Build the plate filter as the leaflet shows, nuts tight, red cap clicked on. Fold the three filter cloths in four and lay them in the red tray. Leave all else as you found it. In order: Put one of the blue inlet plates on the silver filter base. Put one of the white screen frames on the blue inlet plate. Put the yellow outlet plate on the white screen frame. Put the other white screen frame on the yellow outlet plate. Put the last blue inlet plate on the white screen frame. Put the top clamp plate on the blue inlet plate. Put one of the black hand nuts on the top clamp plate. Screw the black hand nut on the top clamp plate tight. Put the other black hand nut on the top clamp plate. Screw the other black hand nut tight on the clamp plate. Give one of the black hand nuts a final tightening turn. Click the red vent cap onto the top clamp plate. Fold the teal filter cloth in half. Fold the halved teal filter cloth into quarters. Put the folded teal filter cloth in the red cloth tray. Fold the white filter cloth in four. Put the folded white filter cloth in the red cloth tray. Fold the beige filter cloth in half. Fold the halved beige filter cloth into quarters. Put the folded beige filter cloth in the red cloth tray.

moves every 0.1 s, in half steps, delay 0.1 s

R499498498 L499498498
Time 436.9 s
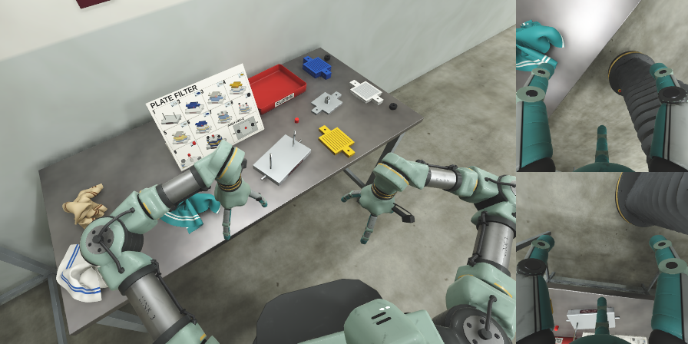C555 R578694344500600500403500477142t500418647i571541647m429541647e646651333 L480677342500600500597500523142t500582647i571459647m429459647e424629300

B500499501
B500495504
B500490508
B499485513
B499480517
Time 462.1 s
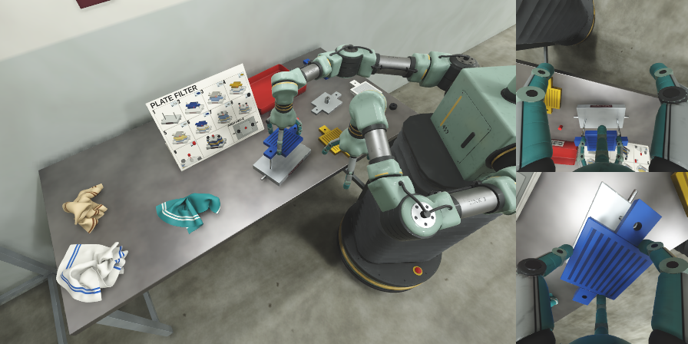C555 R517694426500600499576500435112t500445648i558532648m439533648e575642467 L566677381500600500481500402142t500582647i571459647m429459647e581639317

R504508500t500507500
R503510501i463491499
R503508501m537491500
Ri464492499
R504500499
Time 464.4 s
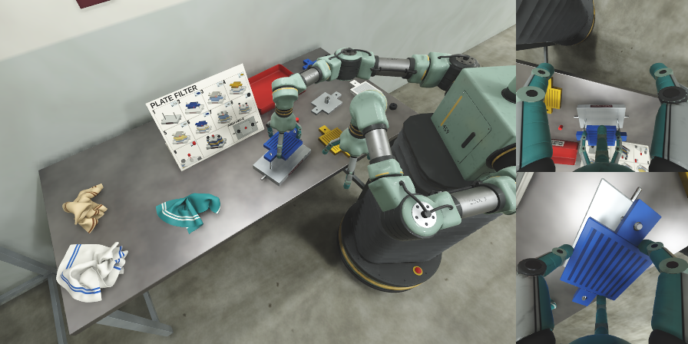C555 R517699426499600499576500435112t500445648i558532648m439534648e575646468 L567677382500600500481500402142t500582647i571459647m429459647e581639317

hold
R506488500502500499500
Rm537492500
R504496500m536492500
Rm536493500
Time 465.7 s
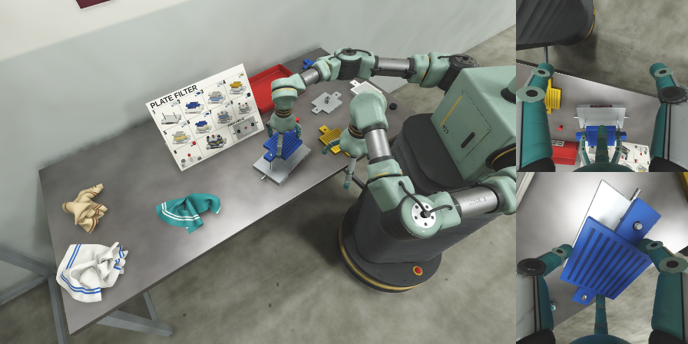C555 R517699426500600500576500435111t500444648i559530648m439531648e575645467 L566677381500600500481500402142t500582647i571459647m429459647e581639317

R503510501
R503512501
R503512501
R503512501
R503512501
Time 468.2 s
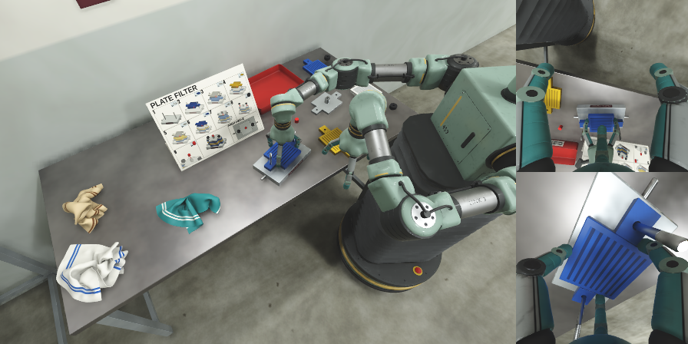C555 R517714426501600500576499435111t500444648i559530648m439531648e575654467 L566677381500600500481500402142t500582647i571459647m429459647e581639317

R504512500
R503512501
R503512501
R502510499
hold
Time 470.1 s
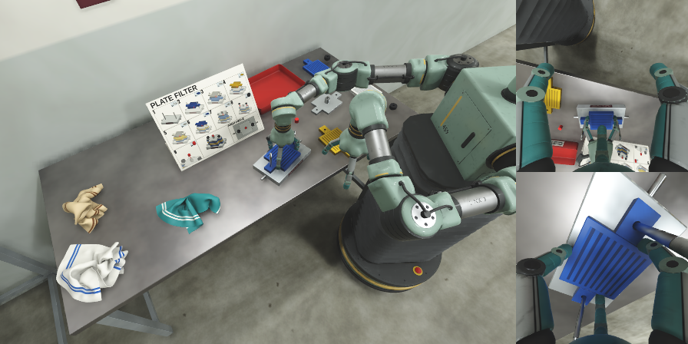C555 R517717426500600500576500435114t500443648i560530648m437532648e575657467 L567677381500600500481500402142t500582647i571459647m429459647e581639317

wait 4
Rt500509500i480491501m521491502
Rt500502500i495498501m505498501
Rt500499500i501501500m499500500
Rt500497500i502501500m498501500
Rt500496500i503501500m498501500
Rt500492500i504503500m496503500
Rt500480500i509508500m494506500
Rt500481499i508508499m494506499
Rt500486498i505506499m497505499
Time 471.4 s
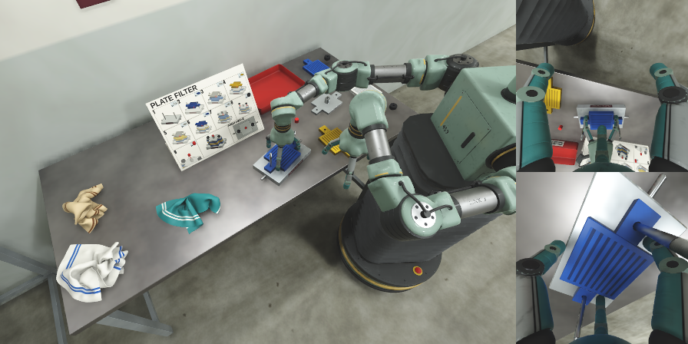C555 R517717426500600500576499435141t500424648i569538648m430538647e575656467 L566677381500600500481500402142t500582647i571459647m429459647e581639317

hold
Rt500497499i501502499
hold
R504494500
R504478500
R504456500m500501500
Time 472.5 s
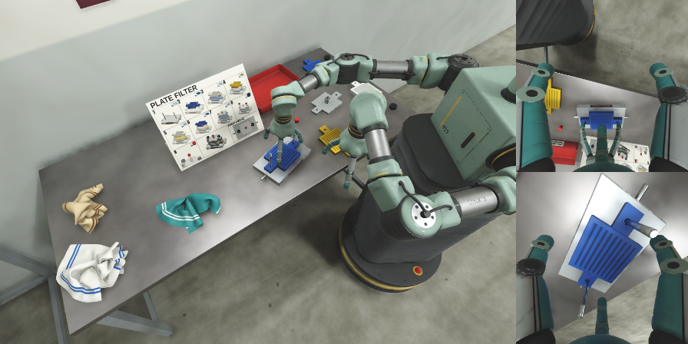C555 R517702426500600500576500435142t500418646i571541646m429541646e575645467 L567677381500600500481500402142t500582647i571459647m429459647e581639317

R504432500
hold
R503478501
hold
hold
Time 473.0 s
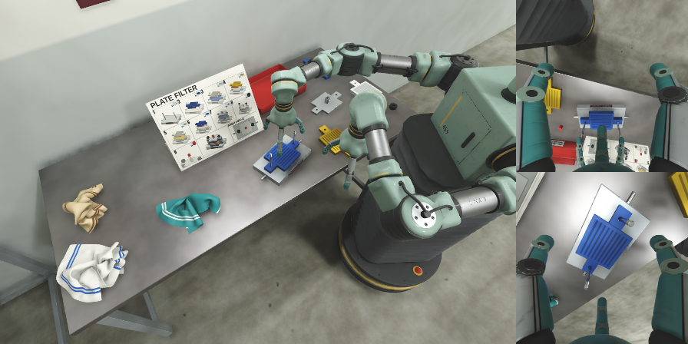C555 R517692426500600500576500435142t500418646i571541646m429541646e575640466 L567677381500600500481500402142t500582647i571459647m429459647e581639317

hold
R514496510500504500500
R527494520500510500500
R544490537500518500500
R556486551498524501500
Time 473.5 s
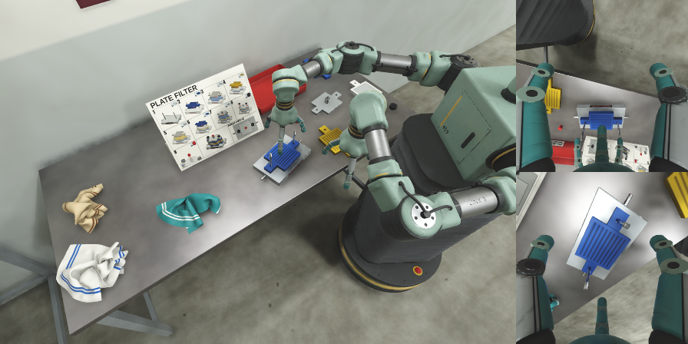C555 R520691428501600500573500432142t500418646i571541646m429541646e576639471 L566677381500600500481500402142t500582647i571459647m429459647e581639317

R570484565498530501500
R580484575498534501500
R585484577500536500500
R587486578500536500500
R587488578500538500500
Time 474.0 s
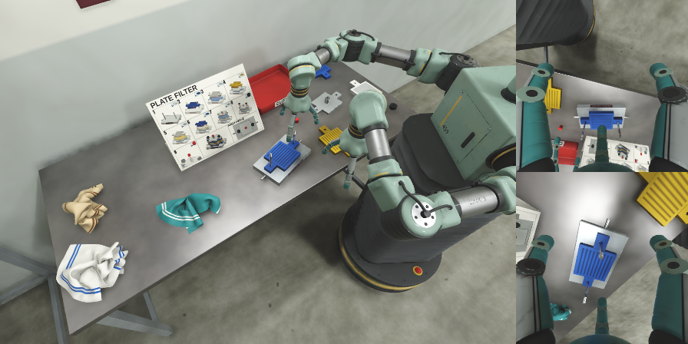C555 R534689442499600500557500418142t500418646i571541646m429541646e583641492 L567677382500600500481500402142t500582647i571459647m429459647e581639317

R587490578499538498500e553518593
R586494579499538498500e555524588
R586496579499538498500
R587498578501538497500
R588500580502540499500
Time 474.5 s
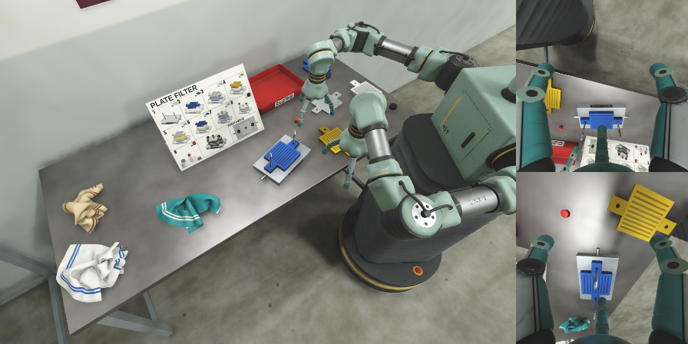C555 R549688456499600499536500407142t500418646i571541646m429541646e592644507 L566677382500600500481500402142t500582647i571459647m429459647e581639317

R588502580502540499500
R588502580500540500500
R588504580499540498500
R589506582499540498500
R589508582499540498500
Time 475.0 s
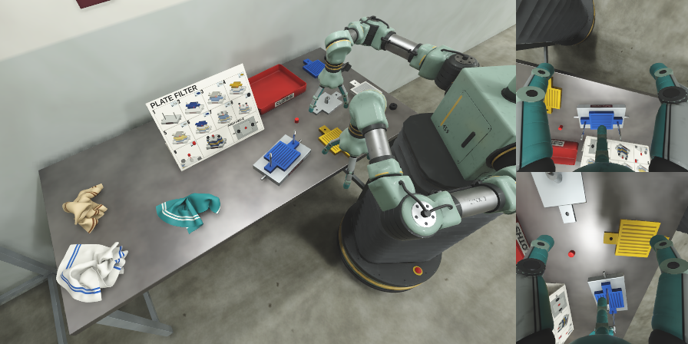C555 R565689472499600500510500400142t500418646i571541646m429541646e607647523 L567677382500600500481500402142t500582647i571459647m429459647e581639317

R589510582500540500500
R588512580502540499500
R588512580502542499500
R588514580501542497500
R586516581499540498500
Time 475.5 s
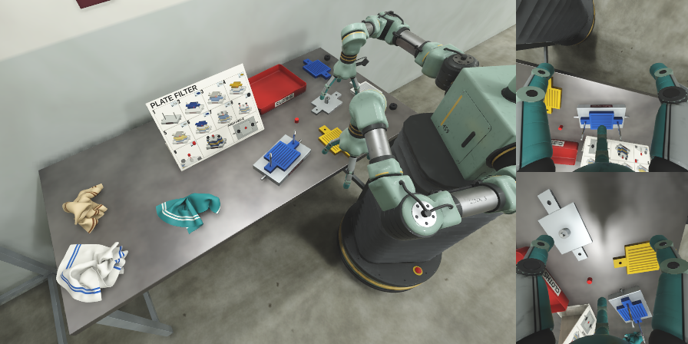C555 R582691488499600500482500402142t500418646i571541646m429541646e628649536 L567677382500600500481500402142t500582647i571459647m429459647e581639317

R587518578499540498500
R587518576500540500500
R587518576500540500500
R584520575500540500500
R583522573500540500500
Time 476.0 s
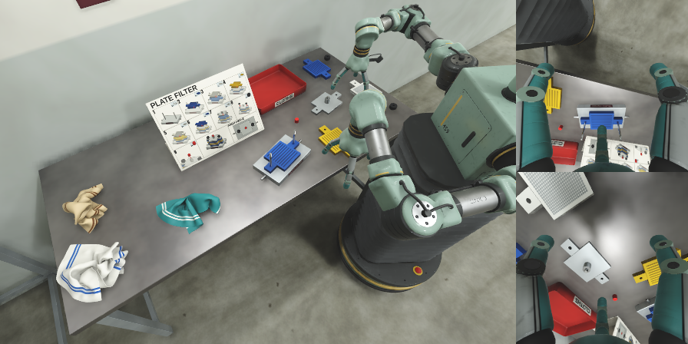C555 R600696506500600500454500411142t500418646i571541646m429541646e659646544 L567677382500600500481500402142t500582647i571459647m429459647e581639316

R583524571500540500500
R582526569502542499500e619482493
R579526568502542499500
R579530566500540500500
R575536563500538500500
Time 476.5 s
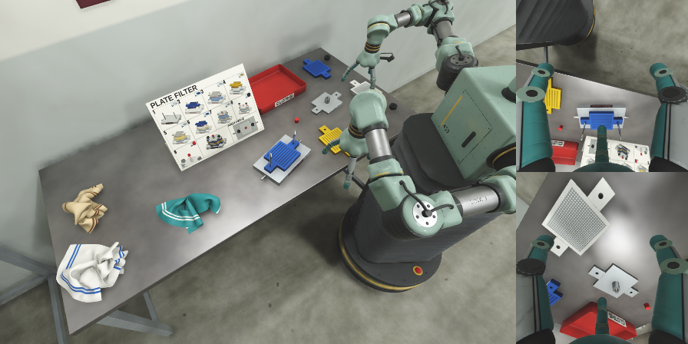C555 R616702520500600500431500427142t500418646i571541646m429541646e682642542 L567677382500600500481500402142t500582647i571459647m429459647e582640316

R568542555500534500500
R558546546500530500500
R547542533500524500500
R535534523502518499500
R522520513
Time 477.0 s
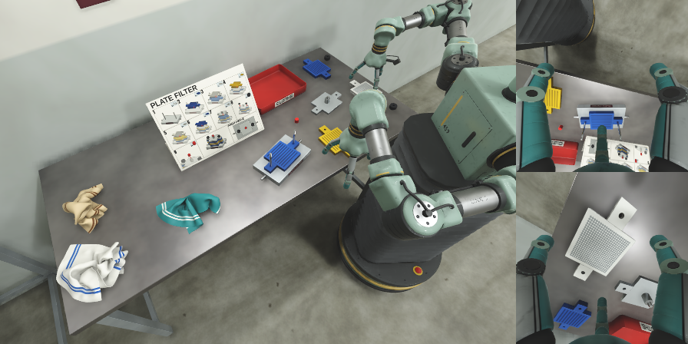C555 R626710529500600500418500442142t500418646i571541646m429541646e696641539 L567677382500600500481500402142t500582647i571459647m429459647e582639316

hold
R505500502500502500500
R504498499
hold
hold
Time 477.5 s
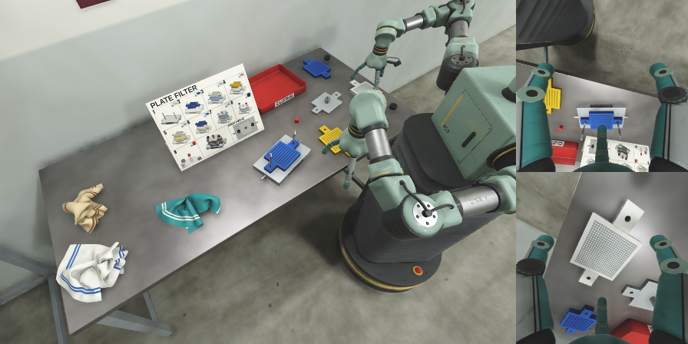C555 R628712530500600500417500444142t500418646i571541646m429541646e697641538 L567677382500600500481500402142t500582647i571459647m429459647e581639316

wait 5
R501506497t500502501i498499501m502499501
R501516497t500508503i490494504m510494504
R500532496t500504500i497498500m503498500
R502542495t500506502i492495503m508495503e487518505
R502548495t500513503i482490504m518490504
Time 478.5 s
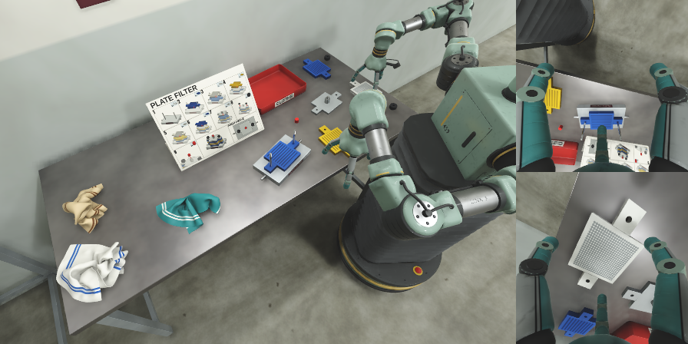C555 R628715530500600500417500444135t500423648i565537648m435538648e696641538 L567677382500600500481500402142t500582647i571459647m429459647e581639316

R503548497t500501500i498499500m501499500
R502540499t500506501i491495501m509495501
R503530497t500491496i512507495m487507495
R503520497i511507496m489506496
Ri512508496m488508495
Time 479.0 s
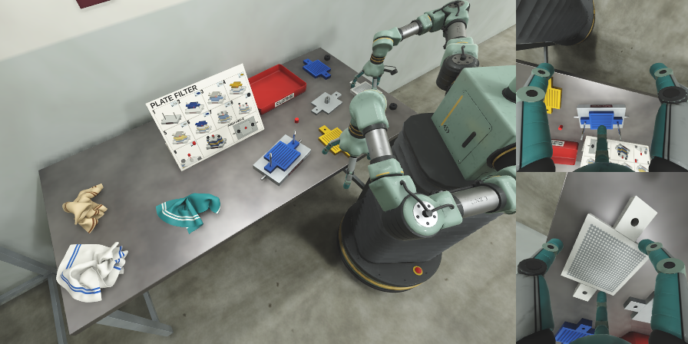C555 R628723529500600499417500444133t500425647i564536648m436537648e695644539 L567677382500600500481500402142t500582647i571459647m429459647e581639316

Ri506504498m495504498
Rt500499500i501501500m499501500
Ri498499501m502499501
hold
hold
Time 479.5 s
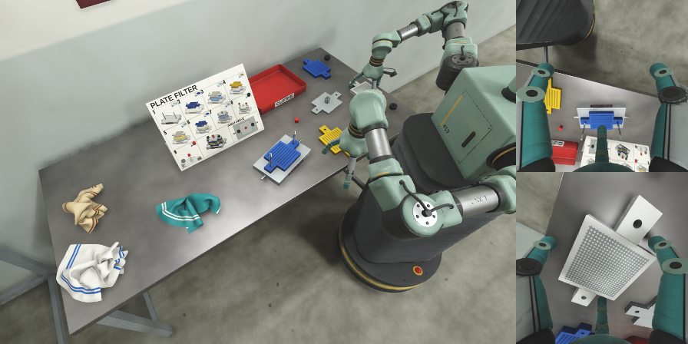C555 R628724529500600500417500444141t500422647i568539646m432539647e694644539 L567677382500600500481500402142t500582647i571459647m429459647e582639316

hold
R500496500
hold
hold
R501496497
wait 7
Rt500505500i496498500m504497500
hold
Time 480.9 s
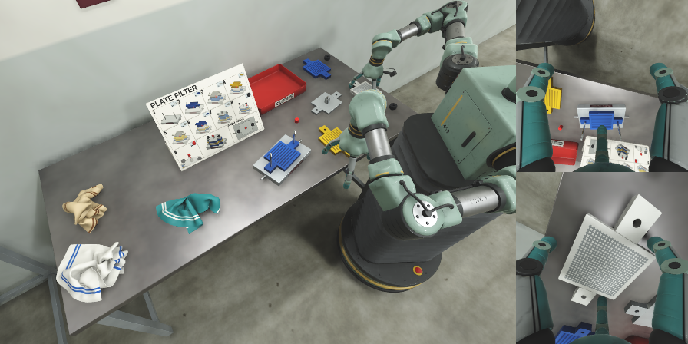C555 R627724529500600500417500444139t500423647i567539647m433539647e694644539 L567677382500600500481500402142t500582647i571459647m429459647e581639316

Ri496498500m504498500
Rt500503500i496498500m504498500
Ri496498500m504498500
Rt500502500i496498500m504498500
Rt500503500i501500500m499501500
Rt500503500i501501500m499501500
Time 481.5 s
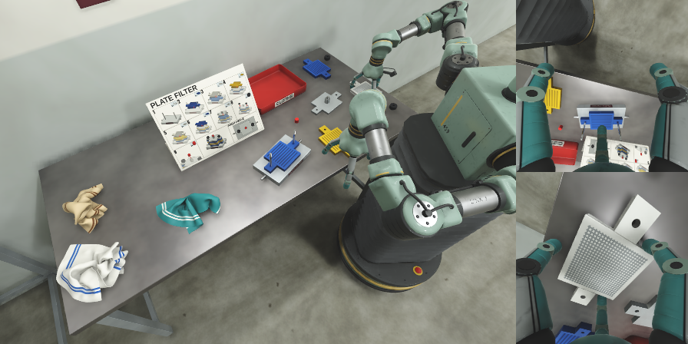C555 R627724529500600500417500444126t500430647i562535646m438535647e694644539 L567677382500600500481500402142t500582647i571459647m429459647e581639316

Rt500503500
Rt500503500
hold
Rt500502500
hold
Rt500501500
Rt500501500
Rt500498500i497498501m503498501
Rt500506501i487492502m513493502
Rt500501500i496498500m504498500
Ri501501500m499501500
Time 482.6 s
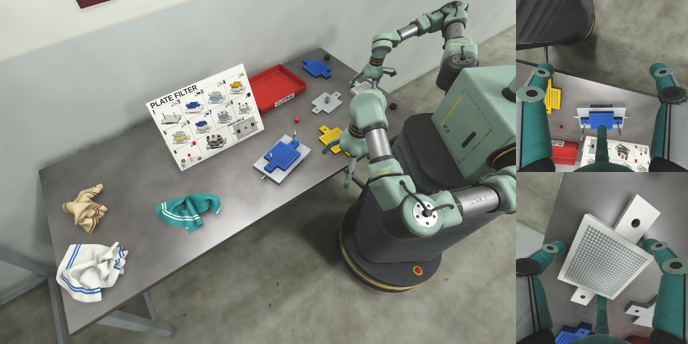C555 R627724529500600500417500444122t500435647i562535647m439534647e694644539 L567677382500600500481500402142t500582647i571459647m429459647e582639316

Rt500498500i495500501m505499501
Rt500508501i482491502m518492502
Rt500519501i469484501m530484501
Rt500522499i466482499m534482499
Rt500520499i466484499
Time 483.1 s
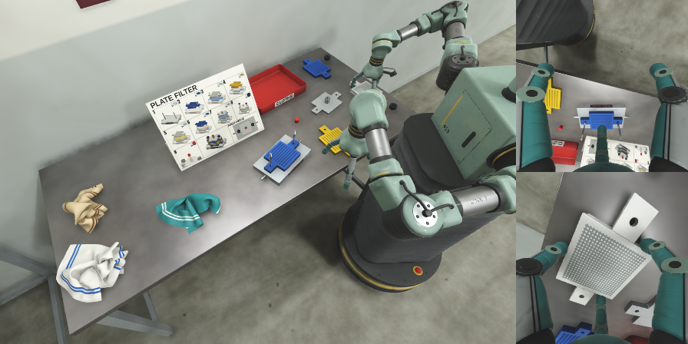C555 R627724529500600500417500444115t500439648i560532647m440532647e694644539 L567677382500600500481500402142t500582647i571459647m429459647e581639316

Rm534484499
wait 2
R501482497
R501466497
R502444499
R501428497500496500500
R489416489500488500500
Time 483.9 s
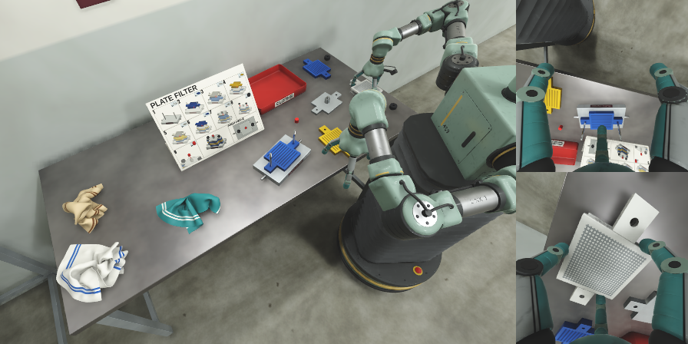C555 R627719529500600500417500444115t500440648i560532647m440532647e695642539 L566677382500600500481500402142t500582647i571459647m429459647e582639316

R473412478500480500500i466485499m534485499
R449414462501472502500
R430422450500470500500e415506524
R419434439500466500500
R416446436500466500500
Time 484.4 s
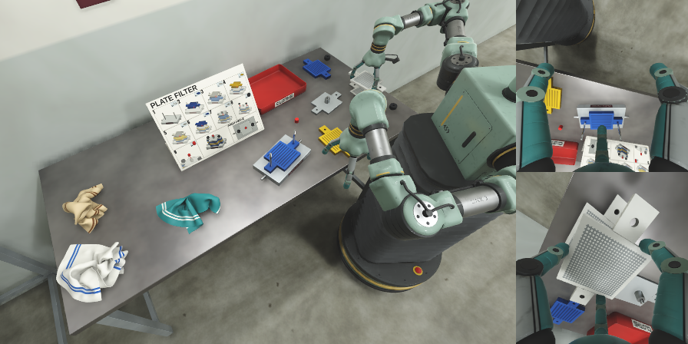C555 R619704524500600500426500433115t500440648i560532647m440532647e686641542 L567677382500600500481500402142t500582647i571459647m429459647e582640316

R418458435500464500500
R421466434501462502500i465485499m535486499
R422470431500460500500
R424474430501458502500
R423474427500458500500
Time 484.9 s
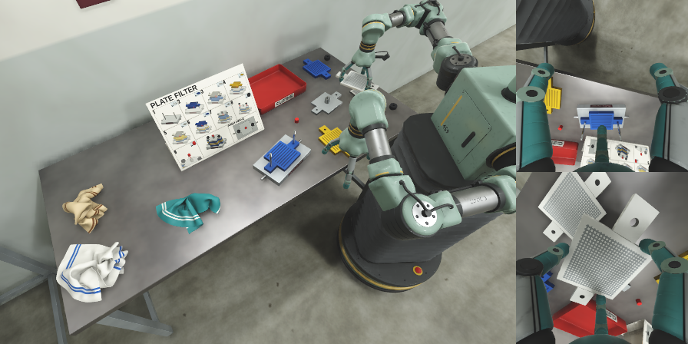C555 R603696512500600500445500416115t500440648i560532647m440532647e663645544 L567677382500600500481500402142t500582647i571459647m429459647e581639316

R422476425500458500500
R421478423500458500500
R421480421501458502500
R420480419501458502500e373510465
R419480417501458502500i464486499
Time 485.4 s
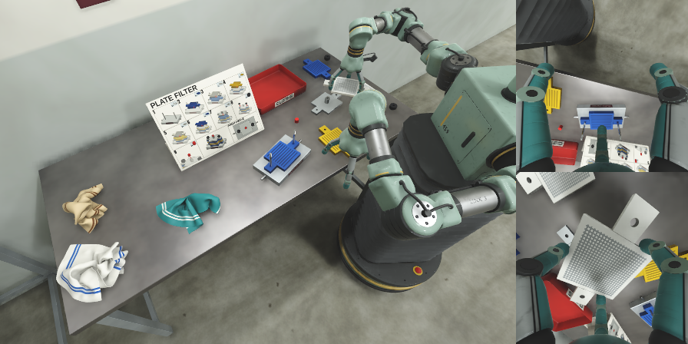C555 R589693499500600500468500405115t500440647i560532647m440532647e643649541 L566677382500600500481500402142t500582647i571459647m429459647e582639316

R419482417500458500500
R421484417500458500500
R421486417500458500500
R421486415501458502500m536487499
R421488415501458502500
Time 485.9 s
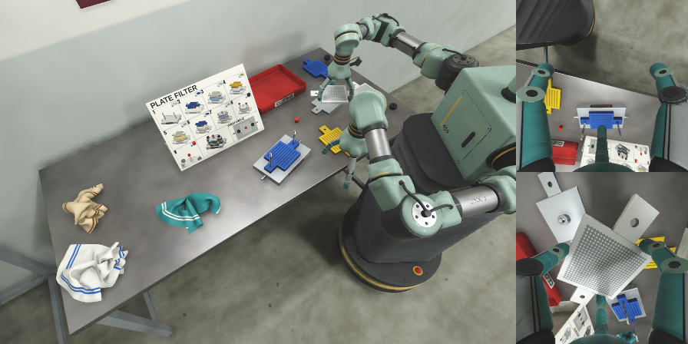C555 R571690481500600500499500400115t500440647i560532647m440532647e616649530 L566677382500600500481500402142t500582647i571459647m429459647e581639317

R421490415501458502500
R421492417501458502500
R421492417501458502500
R423492416499460503500
R424494418498462501500t500517500i464487499
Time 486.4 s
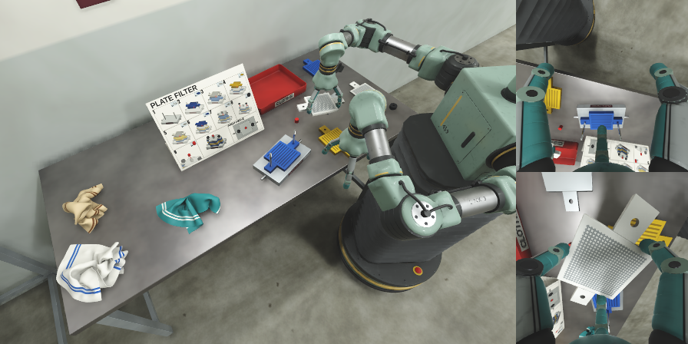C555 R555689465500600500528500404115t500440647i560532647m440532647e599647515 L566677382500600500481500402142t500582647i571459647m429459647e581639317

R424496418500464500500
R421498417500466500500
R421496415501466502500
R422496414501466502500
R423496416501466502500
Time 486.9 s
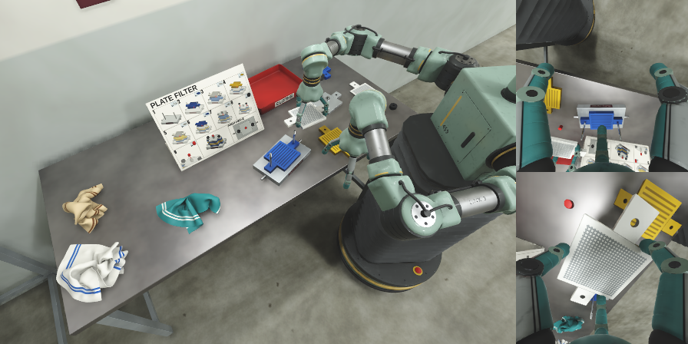C555 R539689449500600500550500413115t500440648i560533647m440532647e586643498 L566677382500600500481500402142t500582647i571459647m429459647e581639317

R426498417501468502500
R426498419499468503500
R430500422499468503500
R437504430499470503500
R448510441501476502500
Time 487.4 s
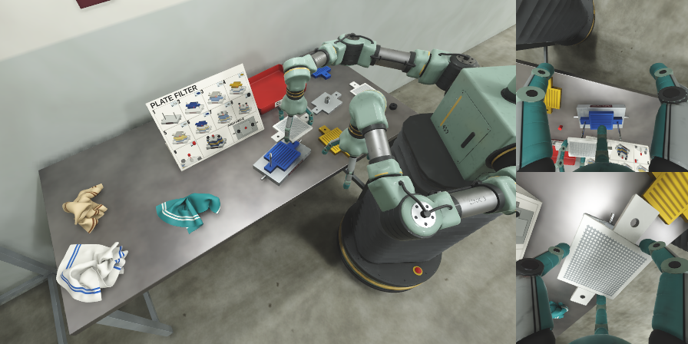C555 R524689434500600499568499427115t500441648i560533647m440532647e577640477 L566677382500600500481500402142t500582647i571459647m429459647e581639317

R461514455501482502500
R473516468501488502500i463488499m536488499
R487514482501492502500
hold
R501502497
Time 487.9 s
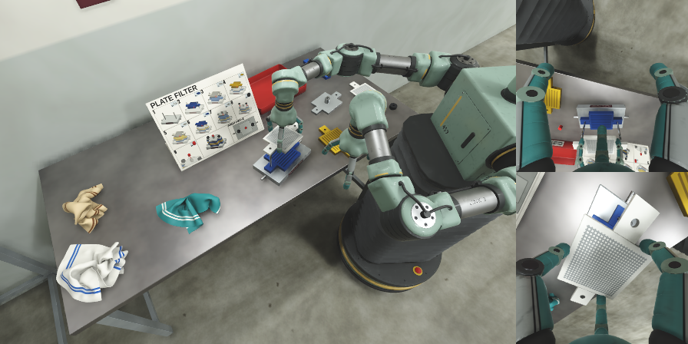C555 R517692426500600500575500434115t500441648i560533647m440533647e575641467 L566677381500600500481500402142t500582647i571459647m429459647e581639317

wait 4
Rt500515499i464488499
hold
hold
hold
R504496500
hold
Rm537489499
hold
R506498500
R509502496
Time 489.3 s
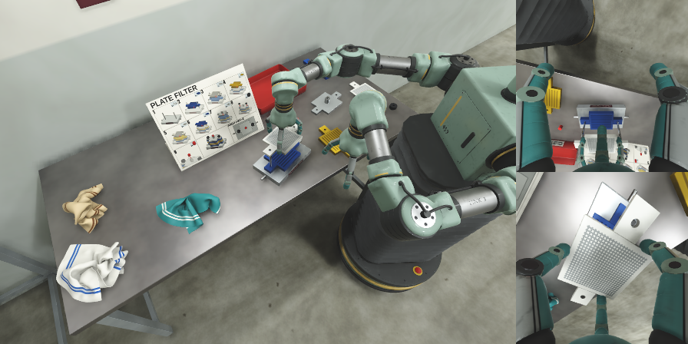C555 R517693426499600500576500435115t500441648i560533647m440533647e575641467 L566677381500600500481500402142t500582647i571459647m429459647e581639317

R509504496499500498500
R509504496
R506502498
hold
hold
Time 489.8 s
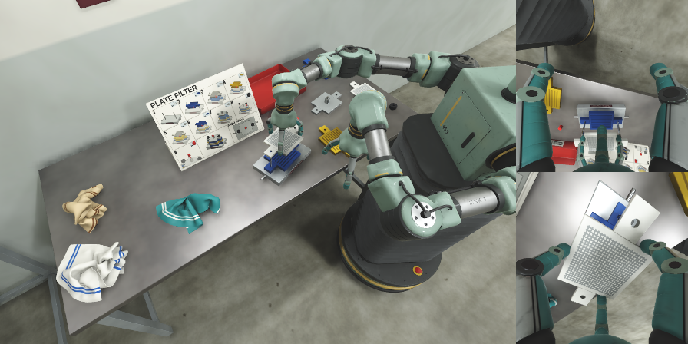C555 R518694425500600500576499435115t500441648i560533647m440533647e575642467 L566677381500600500481500402142t500582647i571459647m429459647e581639317

R504498500
Rt500514500i463489499
hold
Rt500517499i467482499m533482499
R503498501503500501500
hold
R503500501
R502502499
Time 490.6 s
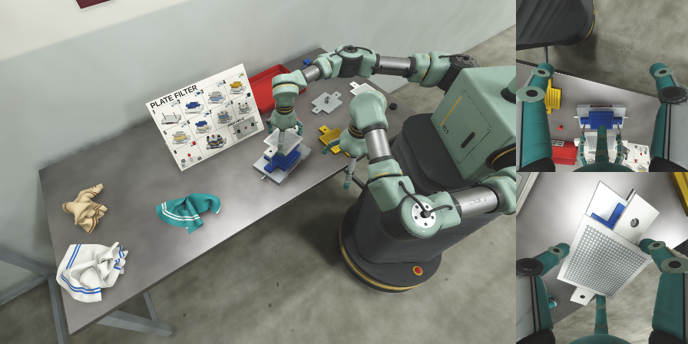C555 R518695425500600501576500435114t500440647i560532647m440532647e575642467 L566677381500600500481500402142t500582647i571459647m429459647e581639317

R504508499
R504510499
R504512500
R503512501
R503512501
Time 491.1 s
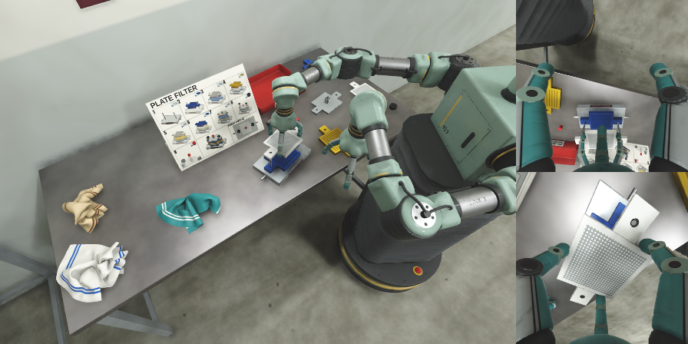C555 R518697425500600501576500435114t500440647i560532647m440532647e575644467 L566677381500600500481500402142t500582647i571459647m429459647e581639317

R504512500
R504514500
R504514500
R503514501
R503512501
